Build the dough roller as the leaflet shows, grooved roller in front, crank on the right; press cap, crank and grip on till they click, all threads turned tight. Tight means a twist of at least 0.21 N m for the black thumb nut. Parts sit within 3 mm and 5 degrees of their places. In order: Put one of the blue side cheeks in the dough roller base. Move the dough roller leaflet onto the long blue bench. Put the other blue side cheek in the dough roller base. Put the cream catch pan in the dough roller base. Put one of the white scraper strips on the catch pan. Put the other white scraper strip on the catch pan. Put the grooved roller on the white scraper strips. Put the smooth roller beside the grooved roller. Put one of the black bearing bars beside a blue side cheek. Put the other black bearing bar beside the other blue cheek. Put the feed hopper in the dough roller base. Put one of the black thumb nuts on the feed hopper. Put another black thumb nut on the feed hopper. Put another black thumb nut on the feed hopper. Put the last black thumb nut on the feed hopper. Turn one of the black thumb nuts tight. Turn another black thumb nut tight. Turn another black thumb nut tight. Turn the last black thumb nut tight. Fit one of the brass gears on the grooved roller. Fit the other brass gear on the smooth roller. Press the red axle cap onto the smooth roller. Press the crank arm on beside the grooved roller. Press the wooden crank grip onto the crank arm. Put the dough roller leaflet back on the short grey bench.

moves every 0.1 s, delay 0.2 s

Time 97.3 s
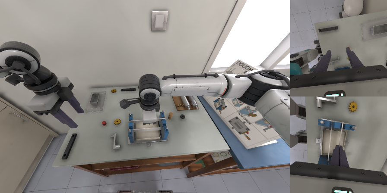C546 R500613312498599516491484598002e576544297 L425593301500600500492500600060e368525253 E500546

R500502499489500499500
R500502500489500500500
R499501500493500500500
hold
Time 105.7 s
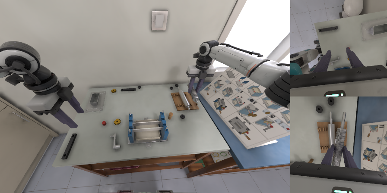C546 R571604359507600496598493484033e593537291 L425593301500600500492500600060e368525253 E500546

R453482462494525499500
R451488461495525498500e492497504
R450492461495525497500e490496504
R450496461495525497500e486491506
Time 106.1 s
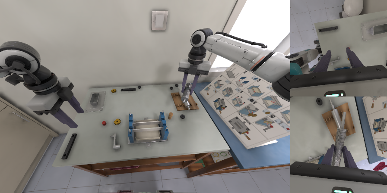C546 R551594343506599487585488449033e591535292 L425593301500600500492500600060e368525253 E500546

R450499461494525497500e483494507
R450502460494525496500e481498507
R450504460495525495500
R450507461495525495500
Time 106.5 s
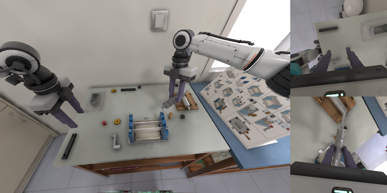C546 R530593326505597478558479422033e584533295 L425593301500600500492500600060e368525253 E500546

R452511463495524495500
R459517467495521495500
R467521473496518495500
R478518484497512497500
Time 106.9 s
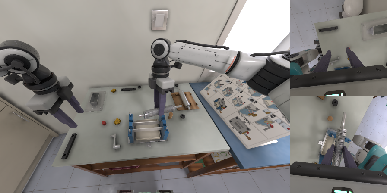C546 R509597309504595470524470408033e573536298 L425592301500600500492500600060e368525253 E500546

R490513492499505499500
R497506498
hold
R499499500
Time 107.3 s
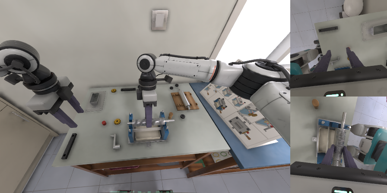C546 R501605303503594466509466406033e569539299 L425592301500600500492500600060e368525253 E500546

hold
hold
hold
R501501500499501500500
R501504499
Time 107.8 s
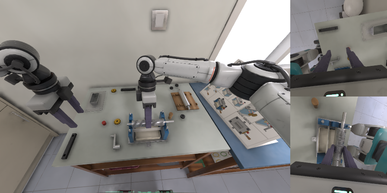C546 R501605303503594466509466406033e569539299 L425592301500600500492500600060e368525253 E500546

R500506499500500499500
R500506500
R500505500
R500503500
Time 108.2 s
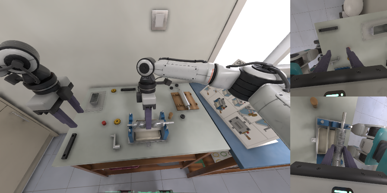C546 R501608302503594466508466406033e569541299 L425592301500600500492500600060e368525253 E500546

R500501500
hold
hold
R501501500
R501504500
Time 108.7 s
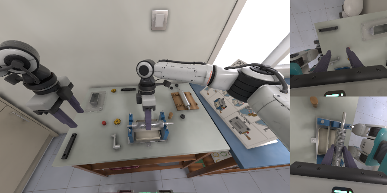C546 R501609302503594466508466406033e569541299 L425592301500600500492500600060e368525253 E500546

R500506500
R500507500
R500507500
R500505500
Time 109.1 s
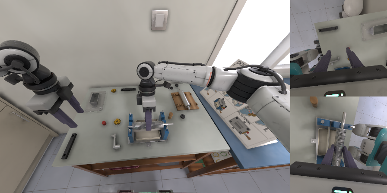C546 R501611302503594466508466406033e569543299 L425592301500600500492500600060e368525253 E500546

hold
hold
R499501500500501500510
R499501500500501500507
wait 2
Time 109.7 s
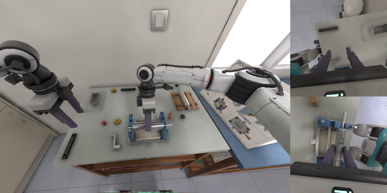C546 R501613303503594466508466406033e569544299 L425592301500600500492500600060e368525253 E500546

R500501500
hold
R500496501
R500489504e498491501
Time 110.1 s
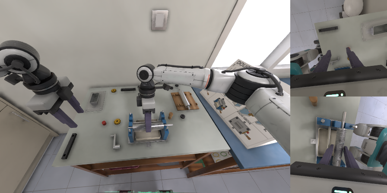C546 R501613302503594466508466406040e569544299 L425592301500600500492500600060e368525253 E500546

R500483506
R499482507
R499486505
hold
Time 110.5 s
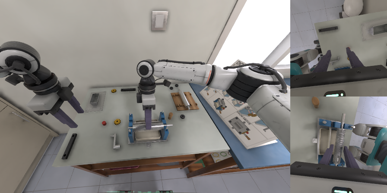C546 R501608305503594466508466406040e568540299 L425593301500600500492500600060e368525253 E500546

hold
R500500500
hold
R502497502500498500500
R505493506501497501500
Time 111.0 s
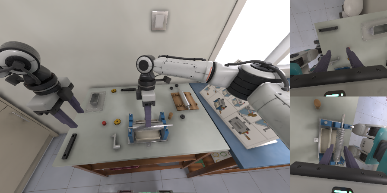C546 R501606305503594466508466406040e568539299 L425593301500600500492500600060e368525253 E500546

R512486514502492503506
R524479524503484505500
R534478532504477506500
R541482537505473507500
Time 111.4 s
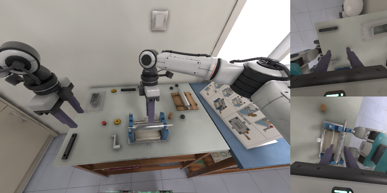C546 R507600312504595469522469408040e571536299 L425593301500600500492500600060e368525253 E500546

R545487540505471507500
R547492542505471506500e521492493
R547497542506471505500e518493494
R547501542506470505500e514498496
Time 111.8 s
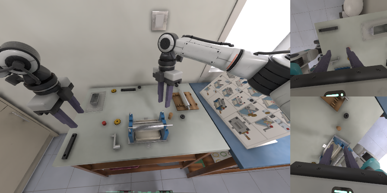C546 R526594329504597478562480424046e581533296 L425593301500600500492500600060e368525253 E500546

R546506542505469504500e510500496
R546511541505469503500
R545516540506470502500
R542525538506470501500
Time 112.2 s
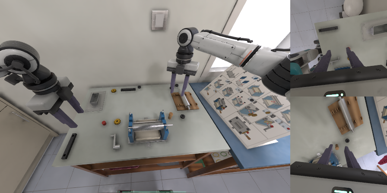C546 R547595348505599488591490459046e586532294 L425592301500600500492500600060e368525252 E500546

R537533534505471500500
R530538528505474500500
R520535519504481500500
R510525510503490499500
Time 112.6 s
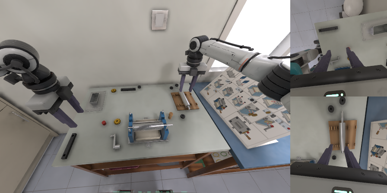C546 R564608363506600497600494500046e586538294 L425592301500600500492500600060e368525253 E500546

R503514504502496499500
hold
R500501501
R499500501500500500500
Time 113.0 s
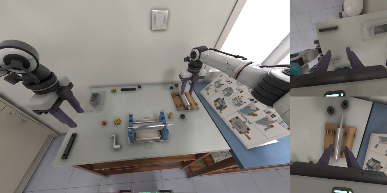C546 R567615366507600500599493509046e586542294 L425592301500600500492500600060e368525253 E500546

hold
hold
R500507500
R500515500e499504499
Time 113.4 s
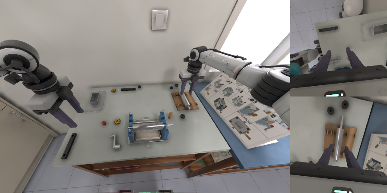C546 R566615366507600500599493509046e585542295 L425592301500600500492500600060e368525253 E500546

R500524500e498508498
R501528500501500500500e498512499
R501523499
R501513500
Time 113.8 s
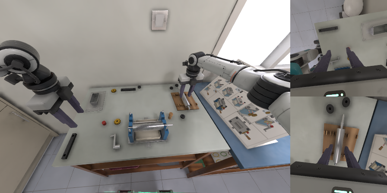C546 R566626366507600501599493509046e584547294 L425593301500600500492500600060e368525253 E500546

R500505501
hold
hold
R500500499
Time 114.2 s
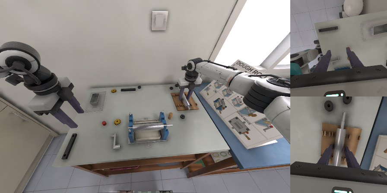C546 R567629366507600501599493509046e584548294 L425593301500600500492500600060e368525253 E500546

hold
R500500500
R500500500500500500460
R500500500500500500460
R500500500500500500460
R500500500500500500460
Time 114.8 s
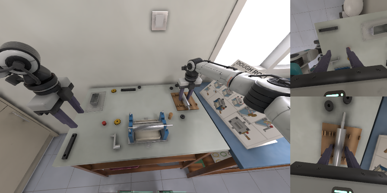C546 R567629366507600501599493509046e584548294 L425593301500600500492500600060e368525253 E500546

hold
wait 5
R499493500
R498484498499501500500
R496471494498506501500
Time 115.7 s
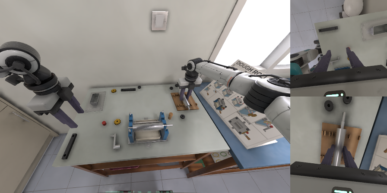C546 R567629366507600501599493509033e584548294 L425593301500600500492500600060e368525253 E500546

R492462487496512501500
R487466478491523501500
R481475470487532501500
R479484467486535499500e492494504
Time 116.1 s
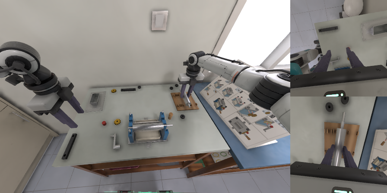C546 R564617361506600495600494495033e585543294 L425593301500600500492500600060e368525253 E500546

R480488468486534498500e495496501
R484492474489526497500
R489495483492516498500
R495497492496508499500
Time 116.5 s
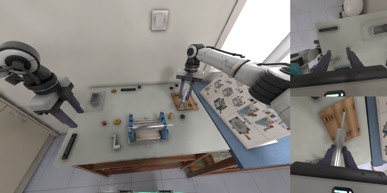C546 R555611347499596473585487449033e583542295 L425593301500600500492500600060e368525253 E500546

hold
R500499500
hold
B500500501
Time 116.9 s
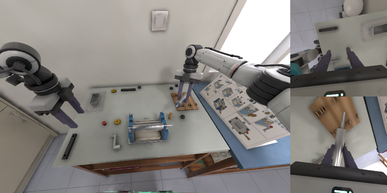C546 R553610344498595469579482441033e583542295 L425593301500600500492500600060e368525253 E500546

B500500510
B500500526
L499500499 B500500543
R498498500 L498500499 B500500555
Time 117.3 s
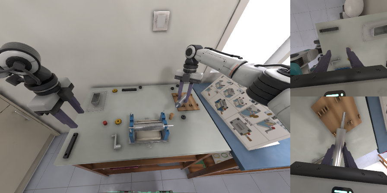C546 R553610344498595469579483441033e582542295 L425593301500600500492500600060e367525253 E500546

R498498501 B500500561
B500500559
B500500551
B500500538
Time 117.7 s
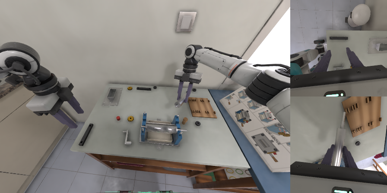C546 R553610344498595469579482441033e582542296 L424593301500600500492500600060e368526252 E500546

R501499499 B500500521
L501500500
R502499499
hold
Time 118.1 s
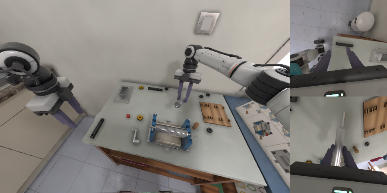C546 R553610344498595469579482441033e582542296 L425593301500600500492500600060e368526252 E500546

L500500500
hold
hold
hold
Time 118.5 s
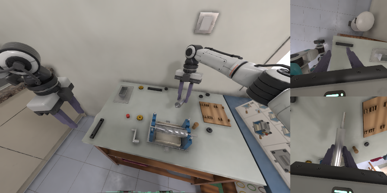C546 R553610344498595469579482441033e583542295 L425593301500600500492500600060e368525253 E500546

R500495494499503499500
R499491486497506499500
R497484472494511498500
R494477458491517496500e526494489
R492474450489520494500e528485487
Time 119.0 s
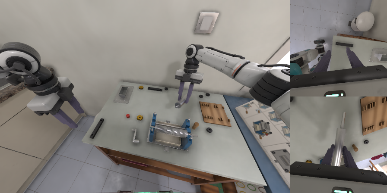C546 R553608340497594466574479436033e588542293 L425593301500600500492500600060e368525253 E500546

R490474445488521493500e526479486 Le500501500
R486476443487522493500e522483487
R481480443487522492500e517490489
R475487447486521490500
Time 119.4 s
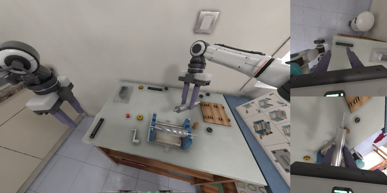C546 R549597317494588454549462421033e600534287 L425593301500600500492500600060e368525253 E500546

R469493456486520490500
R468504478486520489500
R470513501486519489500
R478520519488516490500
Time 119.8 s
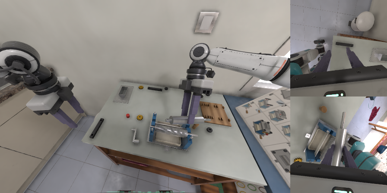C546 R538593296489579440516442420033e599535288 L425593301500600500492500600060e368525253 E500546

R487524527491513491500
R494521521494508494500
R498514510
R499506504500501499500
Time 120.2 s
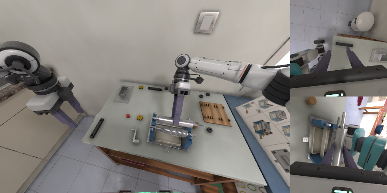C546 R530602304486570430488429431033e585542295 L425593301500600500492500600060e368525252 E500546

R500501501
hold
hold
R499501500
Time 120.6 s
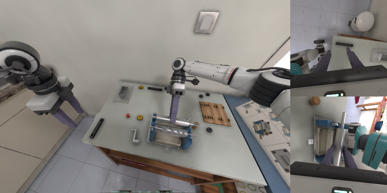C546 R530605306486570430486428432033e584542295 L425593301500600500492500600060e368525253 E500546

R499504500
R499506500
R500507500
R500505500
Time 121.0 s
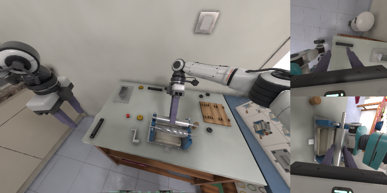C546 R529607306486570430486428432033e583544295 L425593301500600500492500600060e368525253 E500546

R500503500
hold
R500500499
hold
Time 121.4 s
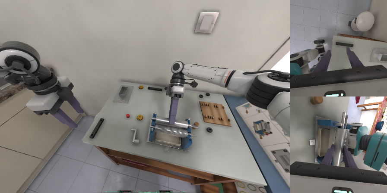C546 R529609306486570430486428432033e583545295 L425593301500600500492500600060e368525253 E500546

R500499500
hold
R500501500
R500503500
R500506500
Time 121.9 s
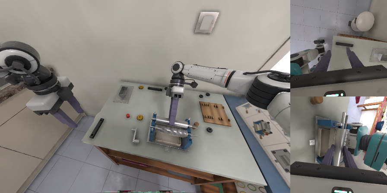C546 R529609306486570430486428432033e583545295 L425593301500600500492500600060e368525253 E500546

R500508500
R500507500
R500504500
R500502500
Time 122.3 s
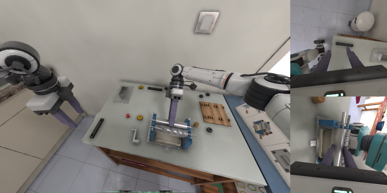C546 R529613306486570430486428432033e582547295 L425593301500600500492500600060e368525253 E500546

hold
hold
R500501500500499501510
R500501500500500501507
hold
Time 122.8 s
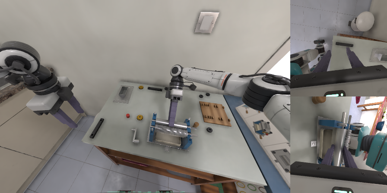C546 R529613306486569429486428432033e582547295 L425593301500600500492500600060e368525253 E500546

R500501500
R500498502
R501494506
R501488508e495491503
